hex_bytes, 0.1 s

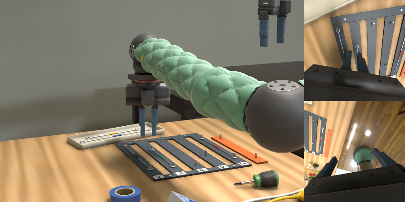R 342 133 1417, 0 100 0, 58 0 81, 110. L -15 342 1225, -1 100 0, 100 1 0, 18. Camera 1262, 0 21 98, 100 2 0

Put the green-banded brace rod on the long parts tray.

8018018008008008000007688428277FA7FE6F7D73
